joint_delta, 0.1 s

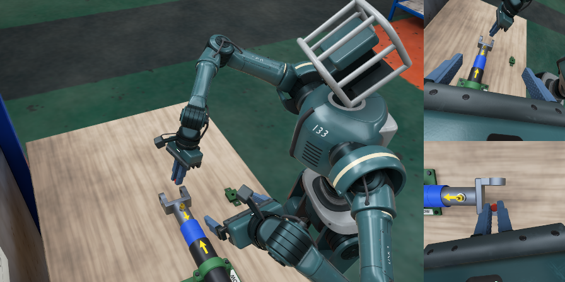R joints 112 18 -107 92 -82 66 46, 508 -5 175, 27 14 -95, 46 -89 -1, 12. L joints 53 67 -10 102 -55 91 -28, 413 281 358, 23 -82 -52, -95 -32 7, 110. Torso joints 486. Base. Camera 573 798 1021, -15 -74 -66, -98 19 2

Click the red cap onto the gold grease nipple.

R501448527476511507487488 B500500500
